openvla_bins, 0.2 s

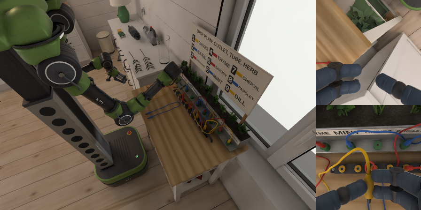R 148 -127 988, 46 41 78, 44 66 -61, 4, tips 0 -10 126, 12 11 129, -12 11 129. L -264 -177 1180, 57 55 61, -72 -4 70, 17, tips 0 18 130, 12 -17 130, -12 -17 130. Base. Camera 1608, -9 -64 -77

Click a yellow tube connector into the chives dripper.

152 125 132 145 152 105 0 128 128 128 128 128 128 128 128 128 128 128 128 128 128 128 36 128 128 128 128 128 128 128 128 128 128 128 128
